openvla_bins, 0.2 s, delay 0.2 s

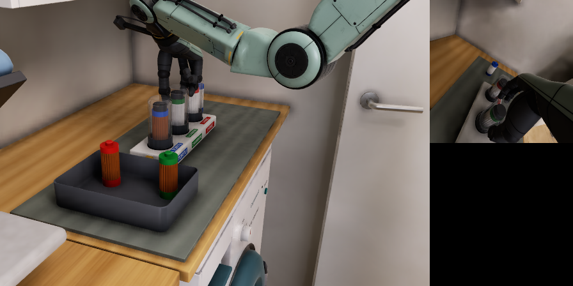R -94 -126 1075, -5 91 41, 51 -33 79, 69, tips 19 12 149, 31 100 150, 8 100 150, -14 48 79. Camera 474, 4 -91 -41

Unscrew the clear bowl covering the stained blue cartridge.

128 113 121 129 105 118 152 128 128 128 128 128 128 128 128 128 128 128 128
